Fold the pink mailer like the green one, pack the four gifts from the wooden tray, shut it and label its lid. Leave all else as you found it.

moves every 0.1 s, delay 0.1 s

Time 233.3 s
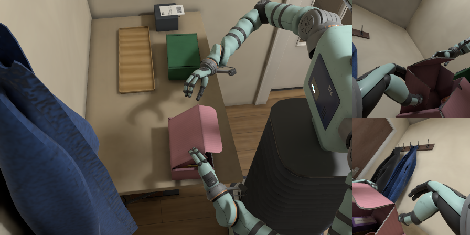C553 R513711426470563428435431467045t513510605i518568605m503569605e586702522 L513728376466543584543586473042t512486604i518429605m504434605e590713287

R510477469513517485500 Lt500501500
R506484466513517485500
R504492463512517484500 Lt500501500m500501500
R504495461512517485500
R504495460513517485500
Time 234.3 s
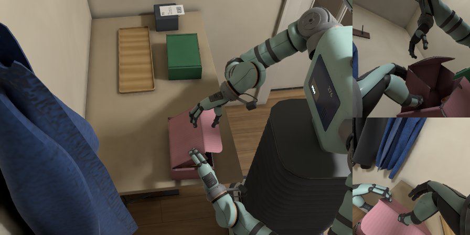C553 R518704392484595473402482494045t513510605i518568605m503569605e554715462 L513728376466543584543586473044t512488604i518428605m504433605e590713287

hold
hold
R501500500t500499500i500501500
R504508499t500495500i500505500m500504500
R507517499
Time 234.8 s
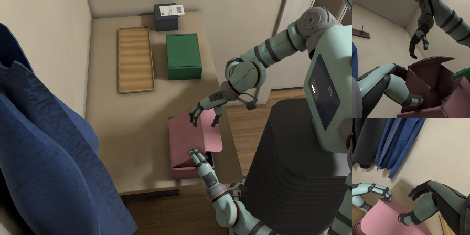C553 R519705392484595473402481494047t513509605i518570605m503569605e554716463 L513728376466543584543586473044t513488604i518428605m504433605e590713287

R507519499500500499500m500504500
R504517499
R501515498
R499513497
R499509499500500498500
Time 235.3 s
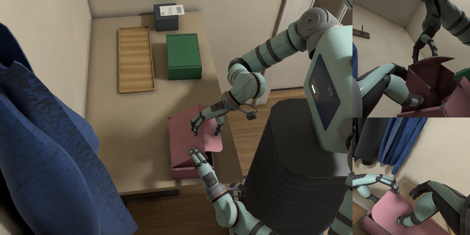C553 R520715390485595473402482494055t512505605i518573605m503573605e557719466 L513728376466543584543586473044t513488604i518428605m504433605e590713287

R499506501500500495500e499498502 L501498501
R499506501500500494500 L501496498
R499505501500500495500 L501494494
R500502501 L501494488t500501500m500498500
R501500501500500499500 L502494483t500502500i500502500
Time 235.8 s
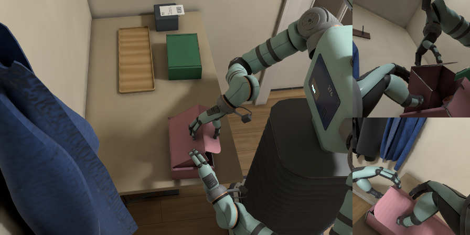C553 R519718390493596473401491494055t513505605i518573605m503573605e557718466 L513727373466543584543586473044t513488604i518430605m504433605e591711284

L503494480
L500495480500500499500
L489500482501499490500
R500499501 L478505484503498481500
L473507485504497477500
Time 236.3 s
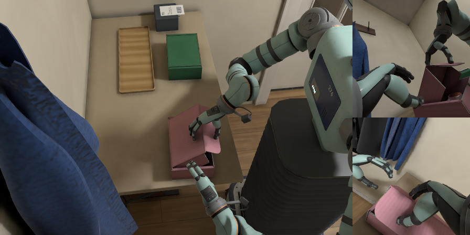C553 R519719390493596473401491494055t513505605i518573605m503573605e557718466 L509727362472546584556579476046t512490604i518431605m504432605e589703280

L473507485504497476500
L473507485503497476500
Rt500501499 L473507487503497476500
Rt500502499 L472507496503496476500
L472507506503496476500
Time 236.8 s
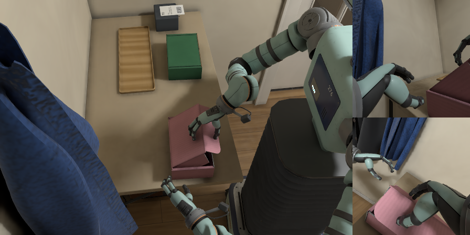C553 R519719390493596474401491494055t513505604i518573605m503573605e557718466 L494732355489548587587547485046t512490604i518431605m504432605e575692281

L471507512503497476500
L471507513503497476500
Rt500501501 L471507513503497476500
L473506515503497478500
Rt499501501 L484506526501497486500
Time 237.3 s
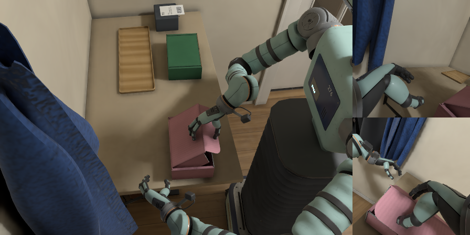C553 R519719390493596474401491494055t513505604i518573605m503573605e557718466 L478737362506543590599505491046t512490604i518431605m504432605e555682295

R501499501500500501500 L498506538500498494500
R501501501500500504500 L507506539
R499504500500500507500t499502500 L510504533
R498505500499500508500 L512503524
R497505501499500508500 L512502515
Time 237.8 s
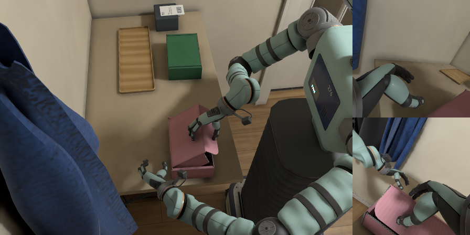C553 R518720390485595473402483494054t513506605i518573605m503573605e558719468 L480740380507542590600500493046t512490604i518431605m504432605e552687301

R494507501 L508500508
R491510500t499501500
R491512500500499499500
R493513500 L501499501
R499513501500500502500
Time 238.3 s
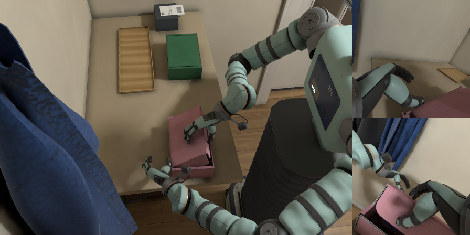C553 R514726390483595473402480493057t513503604i518573605m503573605e558718472 L482741381507542590600500493046t512490604i518431605m504432605e553688301

R506513501500500505500t499504500
R509512501t499504500i500499500
R509510501500500499500t500509500i500496500m500496500 Lt500501501
R507507500500500492500i500495500m500494500e501501498
R506504499500500487500e498500493
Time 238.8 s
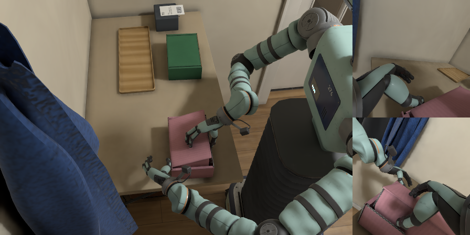C553 R517732390482595473402480494059t512503604i518571605m504580605e561720473 L482741382507542590600500492046t512490605i518431605m504432605e553688301

R504503499500500485500e497500491 Lt501501500
R503503499501500484500t501508500i500497500m500490500e497499490
R502504499501500483500t501509500i500497500 Lt500500499
R501505500501500484500t501511500i500496500m500489500
R501502500500500490500t500495500i500506500m499498501
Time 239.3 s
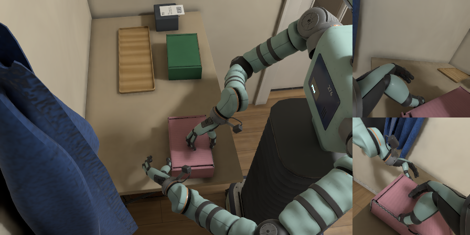C553 R519734390509596475400508494043t513513604i518566605m504572605e559720468 L482741381507542590600500493046t513490604i518431605m504432605e553688301

Ri500507500
R502499501500500499500t499492500
Rm500502501
hold
Rm499502501
R501498501t500503500i500497500m499498501 L500497498t500501501
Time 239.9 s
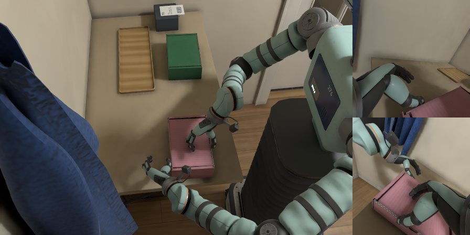C553 R519734390512596475401511494054t513506605i518573605m504572605e559719468 L482741381507542590600500493046t513490604i518431605m504432605e553688301

R501486500t500509500i500492500m499492500 L497487483
R500474504t500512500i500488500m500488500 L495475468
R495472521501502502500t500501500i500498500m500498499 L504470466497499499500t500499500
R490476540503505504500t500509499i500494499m500497499 L517471472494497499500
R488479550504506504500t500501500i500498500m500497500 L533474485488494498500
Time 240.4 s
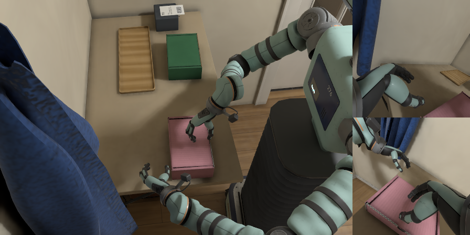C553 R516723399509597476400508497039t513514605i518565605m503565605e556716472 L483730367505546589600499495046t512490605i518431605m504432605e557675290

R487480553504506504500t500504500i500495500 L547478497482492496500
R486480553504506505500i500499500m500498500 L553481502480492495500e520467480
R487482552504506505500t501514497i500491498m500497499 L553482503479492495500e514467488
R495488553504506504500t500501500i500498500m500499500 L553482503479491495500e508468495
R503494555504507504500t500507498i500495499m500497499 L550483502481492496500
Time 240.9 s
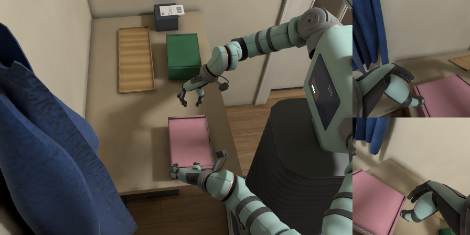C553 R509714428498598483400500509021t513524603i518557604m503560605e560711491 L510720366496575566599492514046t513490605i518431605m504432605e568658280

R507497556504507505500t499495501i500503501m500500501 L532489502487495497500
R507497556504506505500 L512495502
R507498555504506504500
R507498555504506504500e537496531
R507497555505506504500e539497527
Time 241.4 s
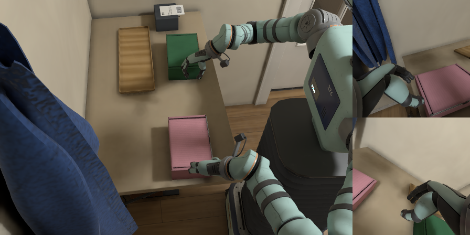C553 R512714459488599490403490520027t512519604i518559605m503560606e578710512 L517718366495582557598492519046t513490605i518431605m504432605e568654280

R507497556505506504500
R507498555504506505500
R507498555504507505500 L501499500
R507497555504507504500e538497512
R507497555504506504500e536500508
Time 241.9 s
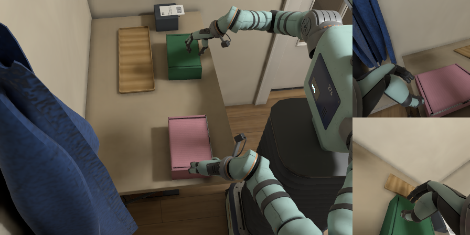C553 R515712490479598499407480530028t512519604i518559605m503560606e601707523 L518718366496582557598492519046t513490605i518431605m504432605e568654280

R507498555505506505500
R506498555505507505500
R507497555504507504500
R507498555504506504500
R507498555504506505500
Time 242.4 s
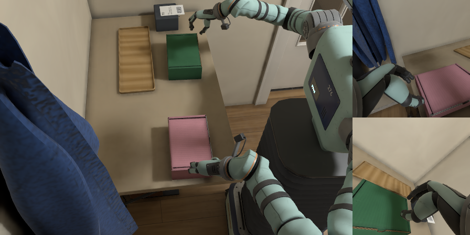C553 R518711522471595509413470539028t512519604i518560605m503560606e617706525 L517718366496582557598492519046t513490605i518431605m504432605e568654280

R507498554504507505500
R507498555504507505500
R506498555504507505500
R506498554504507504500
R507499554504506504500
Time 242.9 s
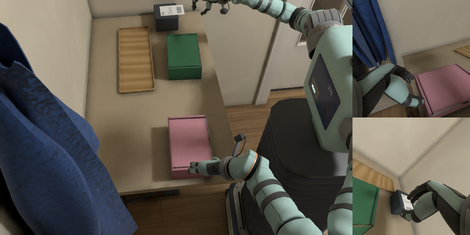C553 R521711553465592519421460546028t512519604i518560605m503560606e624706525 L517718366496582557598492519046t513490605i518431605m504432605e568654280

R507498554504506505500
R506498551504506505500
R503499531503504503500
R501499509501502501500
hold
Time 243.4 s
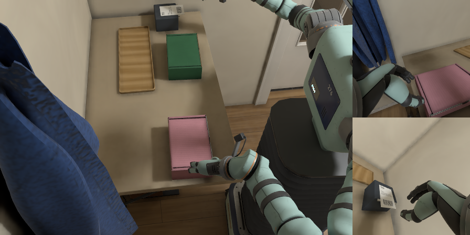C553 R523710574461588527427453550028t512519604i518560605m503560606e623704526 L517718366496582557598492519046t513490605i518431605m504432605e568654280

hold
R501499498
hold
R501499497 L501499498
hold
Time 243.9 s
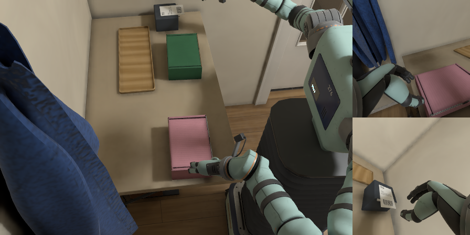C553 R523710573461588527427453550028t512519604i518560605m503560606e623704525 L517718366496582557598492519046t513490605i518431605m504432605e568654280

hold
hold
R498509503503498506500
R495520507507497512500
R494523508509497514500
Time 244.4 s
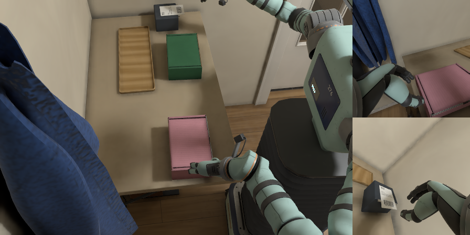C553 R521715575453583530431444546028t512519604i518560605m503560606e623709522 L517718366496582557598492519046t513490605i518431605m504432605e568654280

R494523508509497514500
R494524508508496513500
R494524508508496513500
R494522508508497513500
R492521507507498512500
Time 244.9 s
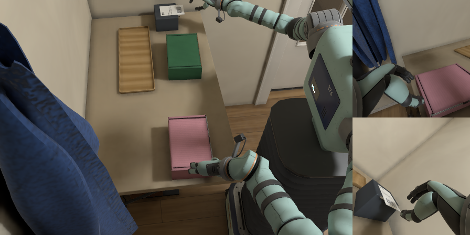C553 R517728580433564538445423531028t512519604i518560605m503560606e621714519 L517718366496582557598492519046t513490605i518431605m504432605e568654280

R486518506504499507500
R480514505
R480507504500500501500
R483502504
R485499503500500500500
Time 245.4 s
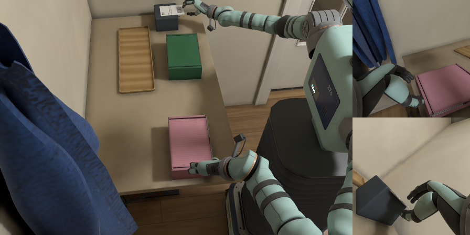C553 R507736583428557539450418528028t512519604i518560605m503560606e609712521 L517718366496582557598492519046t513490605i518431605m504432605e568654280

R487498502
R493498501
hold
hold
hold
hold
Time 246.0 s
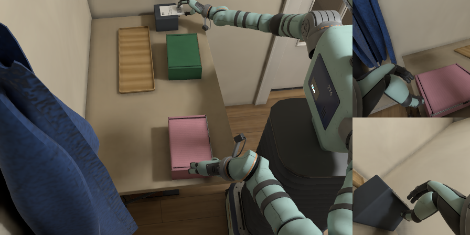C553 R503736584428558539450418528028t512519604i518560605m503560606e604711521 L517718366496582557598492519046t513490605i518431605m504432605e568654280

hold
R500497500
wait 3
Rt501505500i500495500m500494499
hold
Ri500495500m500494500
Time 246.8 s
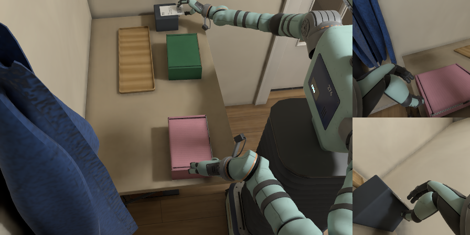C553 R503736584428558539449418528024t512521604i518558605m503557605e604710521 L517718366496582557598492519046t513490605i518431605m504432605e568654280

Rt500504500i500495500m500495500
Rt500503500i500495500m500496500
Rt500503500i500495500m500495500
Rt500504500i500495500m500495500
Rt500504500i500495500m500495500
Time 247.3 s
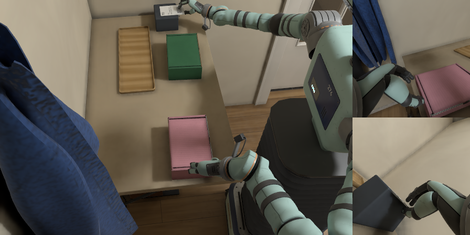C553 R503736584428558539449418528011t513526604i518550605m503550605e604710521 L517718366496582557598492519046t513490605i518431605m504432605e568654280

Rt500504500i500495500m500495500
Rt500504500i500494500m500495500
Ri500495500m500499500
Rt500508498i500496498m500498499
Rt501515494i499492495m501495496
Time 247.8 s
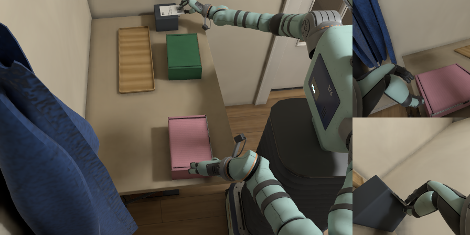C553 R503735584428557539450418528004t513529605i518545606m503546606e604710521 L517718366496582557598492519046t513490605i518431605m504432605e568654280

Rt502520491i499488493m501492495
R502494499t502517492
R503485498t502516493m500490495
R506476498t502515494
R508468498t502513495
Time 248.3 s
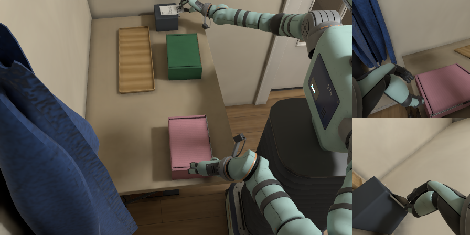C553 R503732584428558539449418528000t513535602i520542604m503544604e607710522 L517718366496582557598492519046t513490605i518431605m504432605e568654280

R508460497m501494497
R508453497
R508455491500498501500
R507465479501495501500
R505479467502491502500
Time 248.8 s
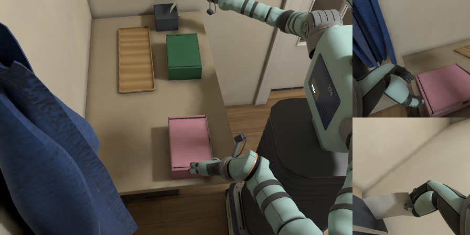C553 R507710581427557538449418527000t514535603i520542604m504544604e616708524 L517718366496582557598492519046t513490605i518431605m504432605e568654280

R503492456501488503500
R502499449501487503500
R501501447502486503500
R501501447502485503500
R501501447501485503500
